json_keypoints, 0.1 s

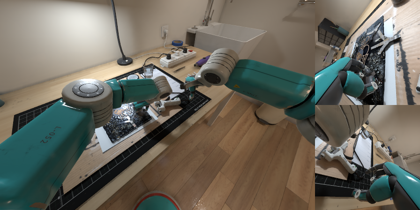R 443 -77 123, 0 -1 -100, 96 26 0, 26, tips 10 6 82, 10 56 83, 4 29 49, -6 27 44, -14 26 39. L 426 107 25, 0 4 -100, -3 -100 -4, 1, tips 11 -21 72, 12 -35 73, 5 -29 44, -7 -27 39, -14 -27 36. Camera 138 7 381, 67 7 -74, 10 -100 0
{"right": {"points": [442.6, -76.4, 242.6, 420.7, -83.1, 122.5, 465.5, -71.0, 122.6], "thumb": [10.2, 5.8, 82.2], "index": [10.3, 55.6, 82.8], "middle": [3.9, 28.6, 48.7], "ring": [-6.4, 26.7, 43.9], "little": [-13.6, 25.6, 39.5]}, "left": {"points": [426.0, 102.2, 145.4, 425.7, 96.3, 25.1, 426.4, 116.8, 25.9], "thumb": [11.5, -21.4, 72.2], "index": [12.4, -34.9, 72.8], "middle": [4.6, -28.8, 44.2], "ring": [-6.6, -27.3, 39.4], "little": [-14.4, -26.9, 35.9]}}

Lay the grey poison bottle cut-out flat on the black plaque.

{"right": {"points": [442.7, -76.3, 242.5, 420.9, -83.2, 122.4, 465.5, -71.1, 122.5], "thumb": [10.3, 5.6, 82.2], "index": [10.3, 55.8, 82.8], "middle": [3.9, 28.7, 48.7], "ring": [-7.2, 26.7, 43.5], "little": [-13.3, 25.7, 39.5]}, "left": {"points": [425.0, 102.1, 143.6, 424.7, 96.4, 23.3, 425.4, 116.4, 24.0], "thumb": [12.0, -24.7, 70.9], "index": [13.4, -31.6, 70.8], "ring": [-6.8, -26.9, 39.0], "little": [-14.1, -26.9, 36.0]}}
